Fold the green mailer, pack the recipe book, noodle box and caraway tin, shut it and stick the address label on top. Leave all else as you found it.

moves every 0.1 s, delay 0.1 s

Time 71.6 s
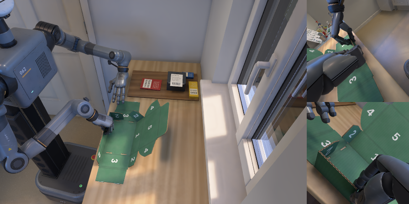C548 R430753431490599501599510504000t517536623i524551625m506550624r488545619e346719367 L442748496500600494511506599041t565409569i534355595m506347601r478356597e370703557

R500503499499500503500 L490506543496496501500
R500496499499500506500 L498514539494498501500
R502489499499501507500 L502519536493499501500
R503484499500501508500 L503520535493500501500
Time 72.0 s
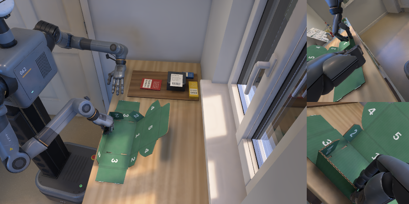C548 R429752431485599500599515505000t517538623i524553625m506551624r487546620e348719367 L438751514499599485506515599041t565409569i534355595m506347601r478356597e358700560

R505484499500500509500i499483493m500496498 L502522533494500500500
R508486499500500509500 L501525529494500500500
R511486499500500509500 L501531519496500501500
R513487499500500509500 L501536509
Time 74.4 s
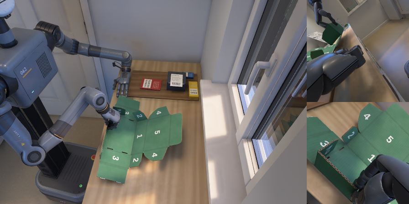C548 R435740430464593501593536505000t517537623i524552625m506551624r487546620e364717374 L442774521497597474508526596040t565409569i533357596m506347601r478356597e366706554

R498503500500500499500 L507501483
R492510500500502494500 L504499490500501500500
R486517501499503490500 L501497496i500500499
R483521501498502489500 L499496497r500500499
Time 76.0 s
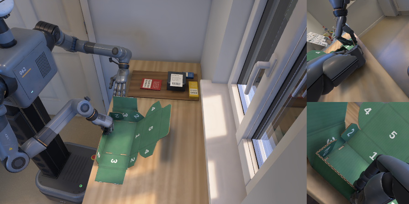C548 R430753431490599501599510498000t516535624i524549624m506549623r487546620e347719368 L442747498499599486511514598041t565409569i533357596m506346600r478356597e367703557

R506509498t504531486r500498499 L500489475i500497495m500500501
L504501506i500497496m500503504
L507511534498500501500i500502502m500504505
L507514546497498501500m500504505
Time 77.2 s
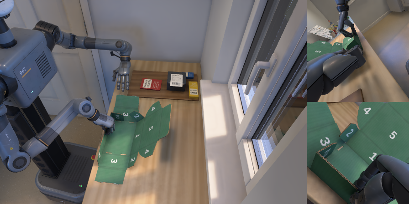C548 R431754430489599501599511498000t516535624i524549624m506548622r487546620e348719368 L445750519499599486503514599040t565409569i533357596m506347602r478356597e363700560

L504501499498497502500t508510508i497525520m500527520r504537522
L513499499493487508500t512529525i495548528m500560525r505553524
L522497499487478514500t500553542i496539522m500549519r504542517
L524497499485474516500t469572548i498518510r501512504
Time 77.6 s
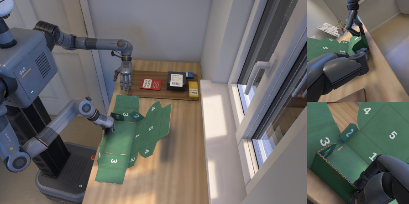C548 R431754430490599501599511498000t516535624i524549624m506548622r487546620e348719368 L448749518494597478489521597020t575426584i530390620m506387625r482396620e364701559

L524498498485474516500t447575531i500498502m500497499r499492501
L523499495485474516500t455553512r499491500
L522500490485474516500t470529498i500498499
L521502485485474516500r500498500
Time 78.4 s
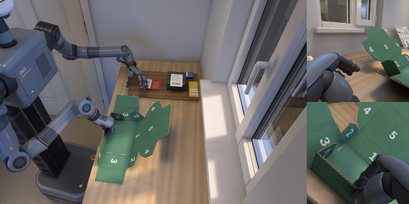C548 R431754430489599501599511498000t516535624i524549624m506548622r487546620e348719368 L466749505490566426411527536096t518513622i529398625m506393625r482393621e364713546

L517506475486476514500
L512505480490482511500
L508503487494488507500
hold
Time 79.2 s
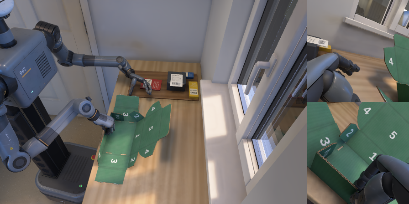C548 R431754430489599501599511498000t516535624i524549624m506548622r487546620e348719368 L472750495503552415401514505096t517513622i529398625m506393625r482393621e359717539

L506506486501501504500
L510510477501501507500
L512510473500502508500
L512507472498504510500
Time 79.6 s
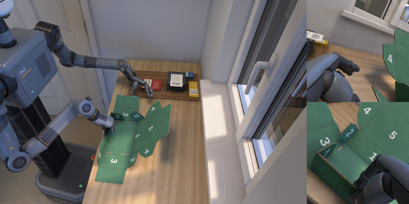C548 R431754430489599501599511498000t516535624i524549624m506548622r487546620e348719368 L474753488498553415400507506096t517513622i529398625m506393625r482393621e363717538

L512501473495507514500
L512496473493509517500
L509495472491509519500
L506496472491508520500
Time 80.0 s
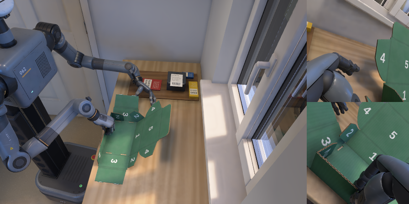C548 R431754430489599501599511498000t516535624i524549624m506548622r488546620e348719368 L478752476478543412403486518096t517513622i529398625m506393625r482393621e375717536

L503496472491505518500
L501495472491502514500
L499494472492499508500
L498493475494498504500
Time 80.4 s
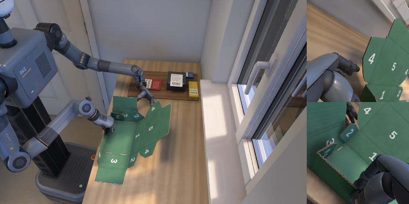C548 R431754430489599501599511498000t516535624i524549624m506548622r488546620e348719368 L477748462464521409410466528096t516514621i529398625m506393625r482393621e385718530

L499496486t501498501
L501500496499499500500
hold
L502501500i501495498
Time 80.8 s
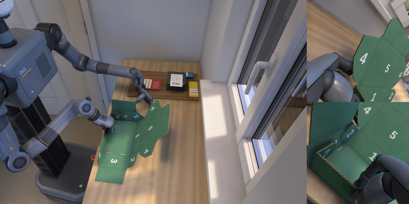C548 R431754430489599501599511498000t516535624i524549624m506548622r487546620e348719368 L476747459465518408410466527096t517513622i529398625m506393625r482393621e384718529

Li500496499
hold
L503502499
hold
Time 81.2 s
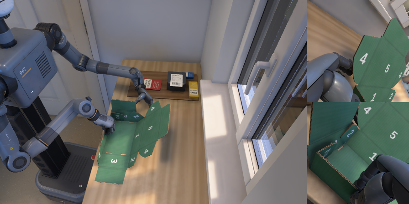C548 R431754430489599501599511498000t516535624i524549624m506548622r487546620e348719368 L476747459465518408410466527096t517513622i529395624m506393625r482393621e384718529

L503502499
Lt501499501
hold
Lt501498501i500502501
L499500500499500499500t500494502i499510501m500506500r501506500
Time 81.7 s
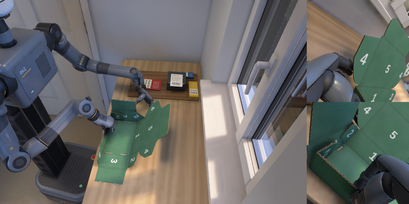C548 R431754430489599501599511498000t516535624i524549624m506548622r488546620e348719368 L477747459465518408410466527096t517513622i529394624m506393625r482393621e385718529

L495498500499499497500t500488502i499511501m500512500r501512500
L493497500499499496500t500487501i499511500m500512500r501511500
L495497500499499496500t500488500i500498500m500512500r501511500
L498497500498499495500t500489500m500512500r501511500
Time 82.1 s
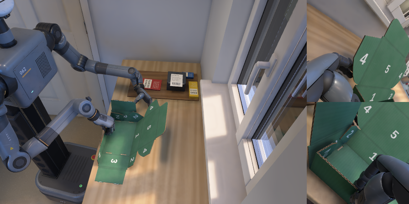C548 R431754430489599501599511498000t516535624i524549624m506548622r487546620e348719368 L475746459467519408409470527082t517504624i528405625m506403625r483404621e382719529

L498498500498499495500t500487500m500512500r501511500
L498498499499499496500t500486500m500512500r501511500
L498497500499499496500t500487500m500498500r501512500
L497498500499500495500t501500500m500499500r500498500
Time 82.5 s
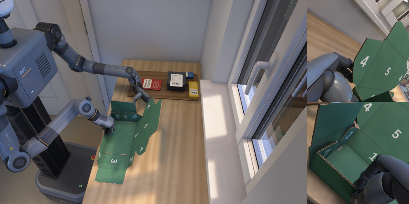C548 R431754430489599501599511498000t516535624i524549624m506548622r487546620e348719368 L473744459469519407406477526065t517490624i528401625m506417625r484417621e378720529

L497498500499500495500t501493499i500507501m500502499
L497498500498499496500t502481497i499515502m500510499r499494500
L497498500498499496500t502473495i499518501m500512498
L497498499499499495500
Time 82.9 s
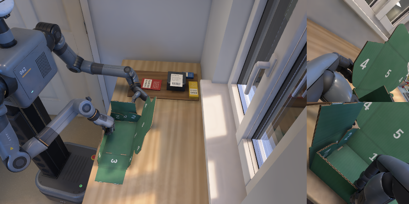C548 R431754430489599501599511498000t516535624i524549624m506548622r488546620e348719368 L471743459471519406405485526051t517481623i528408626m506418624r484416621e375721529

L497498500499499495500t501484495i499512498m500511498r500505500
L496499500499499496500t501490497i499510498m500510499r501509500
L496498500499499496500t500492498i499510497m500513499r501513500
L496498500498500495500t500502502i500503499m500508500r501511500
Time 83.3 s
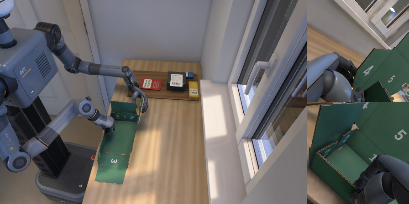C548 R431754430489599501599511498000t516535624i524549624m506548622r488546620e348719368 L469742460474519405403493525012t519457617i526425625m506431623r484420621e371721528

L496499500498500495500t499506504i500499500m500506501r501509499
L498500499499500497500t499508504i500497501r501507500
L501500499t499507503i500497500
L503501499500500500500t499506502i500498500r500504500
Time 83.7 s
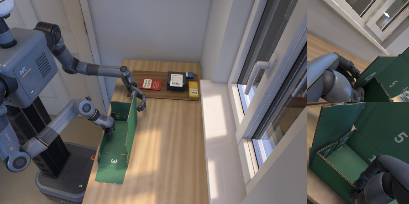C548 R431754430489599501599511498000t516535624i524549624m506548622r487546620e348719368 L467741460476519405403500524009t518459620i526428624m506438624r486433621e368722527

L504501499t500505502
Lt500504502i500498501
Lt500504501m500501500
Lt500503501i500499500
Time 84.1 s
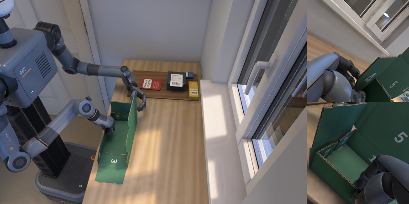C548 R431754430489599501599511498000t516535624i524549624m506548622r487546620e348719368 L468741460476519405403500524017t517465623i526424625m506439624r486436621e369722527

Lr500501500
Lt499500500m500499500r500498500
Lt500499500m500494499r499493500
Lm500492501r499488503
Lm500489503r499488502
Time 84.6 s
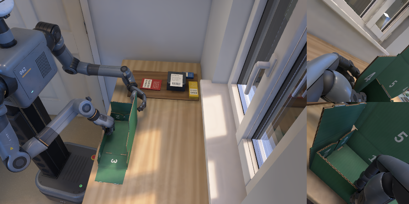C548 R431754430489599501599511498000t516535624i524549624m506548622r487546620e348719368 L468741460476519405403500524019t517466623i526425624m506436624r486432621e369722527

Lm500488503r499488502
Lm500488503r499488501
Lm500489501r499488500
Lm500491500r499490499
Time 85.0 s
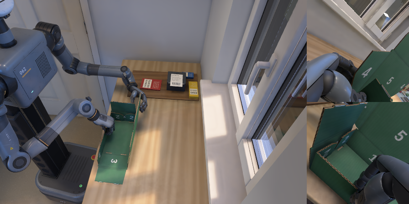C548 R431754430489599501599511498000t516535624i524549624m506548622r488546620e348719368 L468741460476519405403500524026t517466623i526424624m506421628r484416624e369722527

Lm500493499r499491498
Lm500493499r499491498
Lm500493498r499492498
Lm500492498
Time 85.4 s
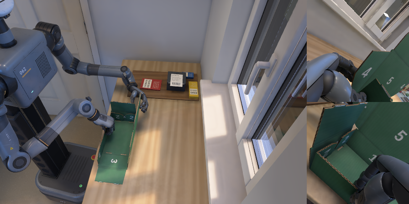C548 R431754430489599501599511498000t516535624i524549624m506548622r487546620e348719368 L468741460476519405403500524031t517466623i526424624m506411627r483405622e369722527

Lm500492498
Lm500494499
L500501497500498501500
L498501495501496503500
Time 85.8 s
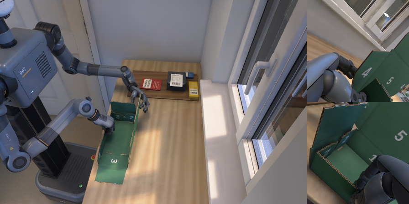C548 R431754430489599501599511498000t516535624i524549624m506548622r488546620e348719368 L468741460477519404403499523036t517466623i526424624m506402625r483401621e368722527

L497501493501495503500m500499500
L498501491500494502500t500501500
L498501490500492501500
L498502490500491500500
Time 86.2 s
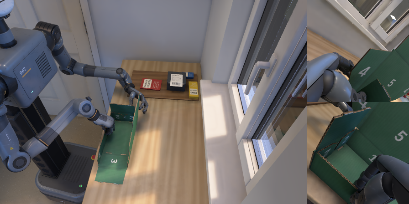C548 R431754430489599501599511498000t516535624i524549624m506548622r488546620e348719368 L467741457484519403401496515036t517465623i526424624m506402625r483401621e364722526

L498503490500491500500
L498505490500490500500
L498505492500493500500e487501494
L500504494500497500500e495500500
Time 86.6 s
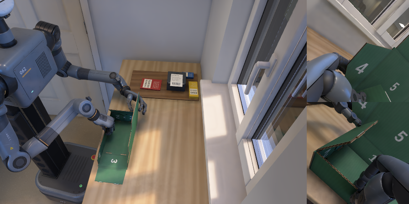C548 R431754430489599501599511498000t516535624i524549624m506548622r487546620e348719368 L466742454498519402400497501036t517465622i526423624m506402625r483401621e357723522

L501503496
hold
hold
L500505495500498501500
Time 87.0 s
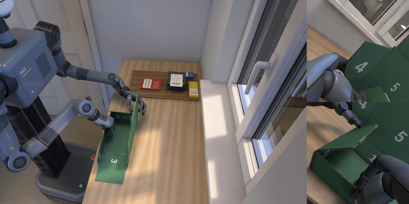C548 R431754430489599501599511498000t516535624i524549624m506548622r488546620e348719368 L466742454500519402400497500036t517465622i526423624m506402625r483401621e356723522

L499509493500494500500e492500496
L498512492500494500500e493499499
L498514492e498499503
L499515493e502500503
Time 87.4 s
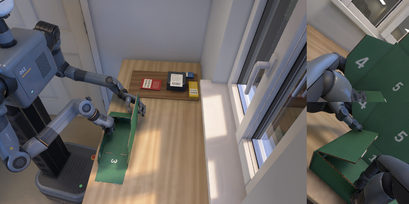C548 R431754430490599501599510498000t516535624i524549624m506548622r487546620e348719368 L465744452506519402400497493036t518465622i526423625m506402625r483401621e353723522

L499515495
L499512497
L500509498
L501506498
